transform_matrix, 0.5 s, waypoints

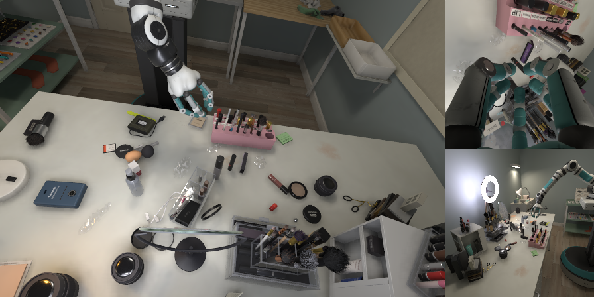R 632 320 192, 9 59 -81, 64 58 50, 29, tips 0 -22 147, 22 -7 147, 13 18 147, -13 18 146, -21 -7 147. Base. Camera 1131 347 661, -60 8 -80, -5 99 14
matrix: -0.759 0.644 0.093 0.632 0.565 0.581 0.586 0.320 0.323 0.497 -0.805 0.192; gripper: 0.029; thumb: 0.000 -0.022 0.147; index: 0.022 -0.007 0.147; middle: 0.013 0.018 0.147; ring: -0.013 0.018 0.146; little: -0.021 -0.007 0.147
base: 0.000 0.000 0.000

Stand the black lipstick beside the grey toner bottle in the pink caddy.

matrix: -0.977 -0.143 0.158 0.636 -0.082 0.936 0.343 0.308 -0.197 0.322 -0.926 0.184
